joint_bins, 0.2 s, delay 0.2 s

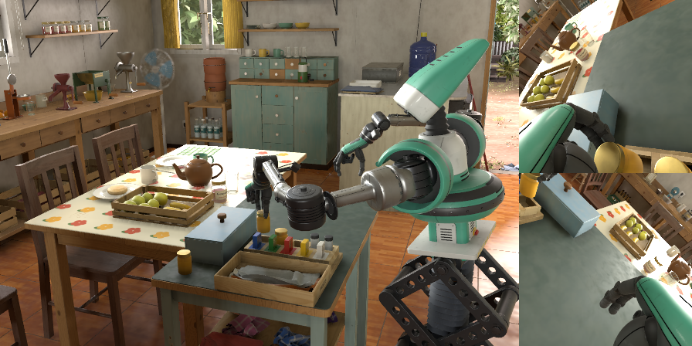R joints 102 90 -88 134 79 -60 25, 422 -253 995, 1 0 -100, 92 38 1, 62, tips 15 9 124, 24 85 126, 6 85 125, -10 40 66, -21 39 60. L joints 82 54 -74 100 81 -58 3, 553 146 946, -1 0 -100, -73 68 1, 34, tips 15 -21 124, 23 -69 125, 6 -71 125, -10 -43 56, -22 -42 51. Torso joints 242. Base. Camera -361 1556 1594, 53 -80 -29, -84 -54 -2

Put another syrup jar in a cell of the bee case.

128 128 128 128 128 128 128 164 128 128 128 128 128 128 128 128 128 128 128 128 128 128 128 127 128 128 128 127 129 128 52 127 128 128 128 128 128 128 128 128 128 128 128 128 128 128 128 128 128 128
